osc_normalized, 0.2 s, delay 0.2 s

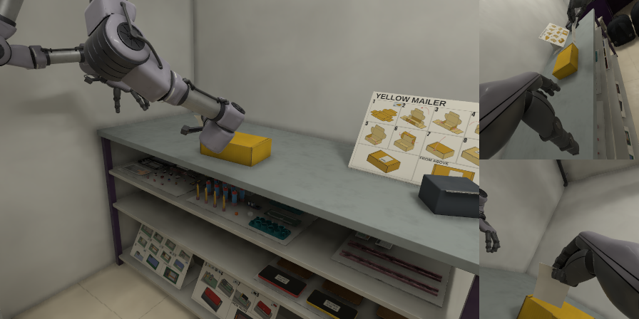R 327 -234 188, 45 77 -46, 42 27 87, 0, tips 15 40 124, 21 51 124, 5 51 126, -11 52 121, -28 49 109. L 280 180 153, 24 -2 -97, -63 75 -17, 96, tips 15 12 123, 26 -105 124, 5 -106 125, -16 -106 122, -40 -102 103. Base. Camera -315 -1008 406, 68 65 -34, 70 -71 3

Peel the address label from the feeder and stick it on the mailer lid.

[0.252, 0.038, -0.023, 0.004, 0.000, -0.129, 1.00, 0.000, 0.000, 0.000, 0.000, 0.000, 0.000, 0.000, 0.000, 0.000, 0.000, 0.000, 0.000, 0.000, 0.000, 0.000, 0.000, 0.000, 0.000, 0.000, 0.000, 0.000, -1.00, 0.000, 0.000, 0.000, 0.000, 0.000, 0.000, 0.000, 0.000, 0.000, 0.000, 0.000, 0.000, 0.000, 0.000, 0.000, 0.000, 0.000, 0.000]
